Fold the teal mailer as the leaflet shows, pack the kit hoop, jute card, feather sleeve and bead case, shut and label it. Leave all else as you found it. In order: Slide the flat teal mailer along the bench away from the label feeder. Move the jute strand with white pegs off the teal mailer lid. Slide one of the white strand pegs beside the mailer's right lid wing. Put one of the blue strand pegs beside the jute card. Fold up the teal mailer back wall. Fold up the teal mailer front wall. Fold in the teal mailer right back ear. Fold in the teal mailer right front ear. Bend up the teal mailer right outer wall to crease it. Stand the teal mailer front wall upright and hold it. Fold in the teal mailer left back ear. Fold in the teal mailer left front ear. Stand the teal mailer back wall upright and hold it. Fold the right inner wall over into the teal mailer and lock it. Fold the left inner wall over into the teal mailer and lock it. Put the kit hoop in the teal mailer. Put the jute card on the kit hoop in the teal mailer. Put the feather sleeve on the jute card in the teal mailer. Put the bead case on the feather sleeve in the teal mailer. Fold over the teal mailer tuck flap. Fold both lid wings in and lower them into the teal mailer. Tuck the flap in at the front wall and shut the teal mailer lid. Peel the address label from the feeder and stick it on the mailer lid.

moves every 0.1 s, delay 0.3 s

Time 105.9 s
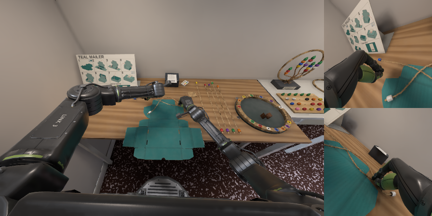C550 R536650389487585551478447582000t515547623i524549625m506552625r490543556l478542551e583615277 L476632383487598514568519429000t515460625i523452625m507450625r490460562l479461556e437566317 E502550

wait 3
Li501499500
hold
Li501498500
Lt500497498l500500501
Lt500497499
Lt501496499
Lt501495499
R500499504500499500500 L501501494499499499500t501500499i501494501m500497500r500500501
R499500510500497500500 L503504489498498498500t500510500i501485502m501487501r499500502l501500501
R499500514500497500500 L504506487497498497500t500518500i503478501m501480501l500500502
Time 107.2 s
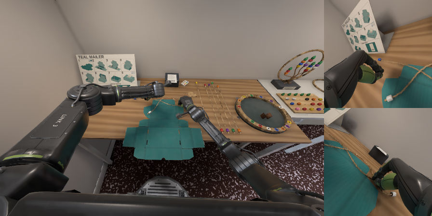C550 R536650389487585551478447582000t515547623i524550625m506552625r490543556l478542551e583615277 L476632383488598514568519429000t514460624i523452625m507450625r491459563l478461557e437566317 E502550

R499500514500497500500 L504506487497498497500t500517500i501481499m499482500r500500502l500500502
R498499514 L503506486497498497500i499487499
R498499513500498500500 L503506486496497497500
R496499513500498500500 L504506486496497497500i499498500r500501501
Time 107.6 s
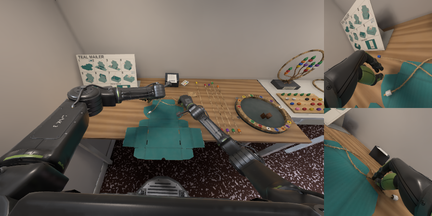C550 R536650393485585551476447581000t515547623i524550625m506552625r490543556l478542551e583611283 L478634379490599511570514430021t514472625i525437626m508435626r490459564l478461559e437568317 E502550

R497499514501498500500 L505506486497498497500
R496499513501498500500 L504506487497498497500
R496499513500498500500 L503507488497498497500
R493499512 L502509491498498498500
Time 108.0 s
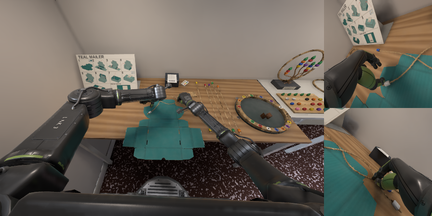C550 R535650400483585550473447581000t514547623i524549625m506552625r490543556l478542551e581606290 L480637373494600505573508432035t515479624i524428626m506428625r490460566l478461559e436570316 E502550

R492499511500499500500 L501511493499499498500
R490499509500498500500 L501511496
R489499508 L500512498e505504500
R488499507500499500500 L500512499
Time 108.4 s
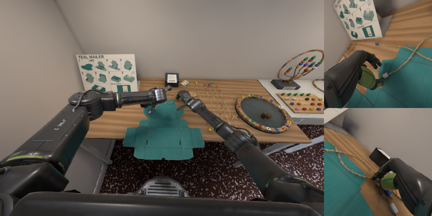C550 R532650405482585550472447580000t514547623i524549625m506552625r490543556l478542551e577601296 L481641369498600502575503434036t515479624i524428626m506428625r490460566l478461559e436573315 E502550

R486499506 L500512500500500500500
R486499506500499500500 L499512500
R486500505 L499512499
R487500505500499500500 L500508499
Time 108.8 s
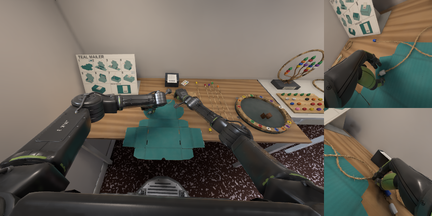C550 R528650410481585550470447579000t514547623i524549625m506552625r490543556l478542551e570596301 L482647368499600501575502434036t515479624i524428626m506428625r490460566l478461559e437575315 E502550

R487499505
R492499503
R496499500 Lt501500501
hold
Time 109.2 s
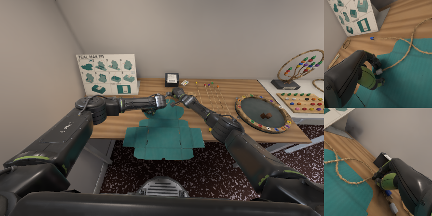C550 R522650413480585549469447579000t514547623i524549625m506553625r490543556l478542551e561591306 L482651369499600501575502434035t514479624i524428626m506428625r490460566l478461559e438577315 E502550

Lt502500501
hold
L499500498
L498498499t503500500
